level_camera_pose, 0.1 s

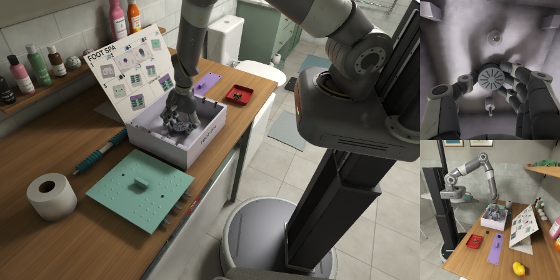R -78 689 790, -8 100 4, -87 -9 49, 52, tips 0 -36 175, 30 28 176, 0 40 178, -30 28 177. Base. Camera 731, 4 69 72, 100 -6 0
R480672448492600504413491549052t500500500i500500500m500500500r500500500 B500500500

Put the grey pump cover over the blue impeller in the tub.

R480672448492600504413491549044t500501500m500498500
